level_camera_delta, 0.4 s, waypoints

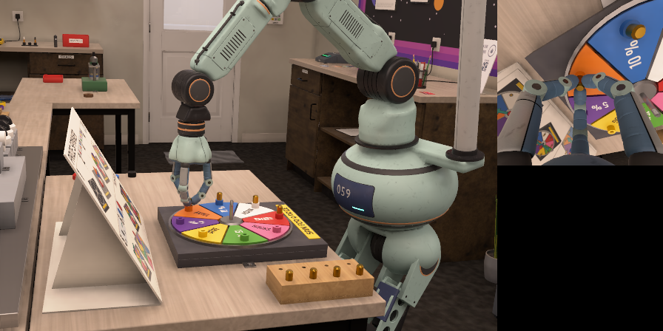R -114 434 1316, -1 100 0, 75 0 -66, 6, tips 0 -11 145, 9 5 145, -10 6 145. Base. Camera 500, 1 26 97, 100 -5 0

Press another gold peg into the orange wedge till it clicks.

R500497500500500499502t500516491i479487485m521487485 B500500500
